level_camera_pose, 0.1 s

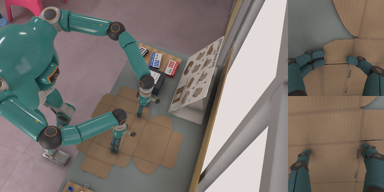R -43 1342 587, 1 100 -1, -36 0 -93, 126, tips 0 -76 146, 12 74 146, -12 75 146. L 71 1354 761, -4 99 -12, -35 -13 -93, 48, tips 0 32 129, 12 -33 131, -12 -33 131. Base. Camera 1358, 5 84 53, 100 -6 0
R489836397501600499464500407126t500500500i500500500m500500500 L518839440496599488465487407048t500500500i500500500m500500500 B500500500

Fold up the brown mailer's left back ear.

R489840397500600500464500407119t500501500i500494503m500492504 L518839439495599487465487407045t500500501i500504501m500504501
